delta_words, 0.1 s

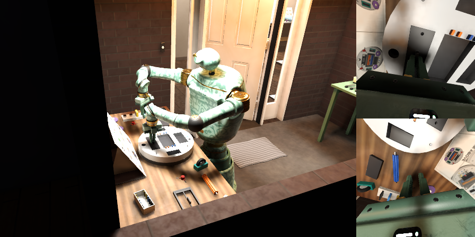R -205 841 1582, 0 100 0, -52 0 -85, 17. L -134 934 1393, 0 100 0, 93 0 37, 7. Base. Camera 1022, 1 49 87, 100 -3 0

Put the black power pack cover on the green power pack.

R right 0 open 1 L right 1 open 17 B500500500
